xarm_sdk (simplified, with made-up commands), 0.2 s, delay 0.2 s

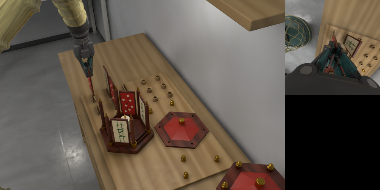R 688 86 185, 1 -1 -100, 97 -24 1, 5. Base. Camera 274 -974 974, 41 64 -65, 81 -58 -5
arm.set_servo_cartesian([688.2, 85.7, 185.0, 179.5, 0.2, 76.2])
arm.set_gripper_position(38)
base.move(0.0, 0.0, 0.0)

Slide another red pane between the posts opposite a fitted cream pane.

arm.set_servo_cartesian([672.0, 28.6, 261.5, 179.7, 0.3, 76.2])
arm.set_gripper_position(0)
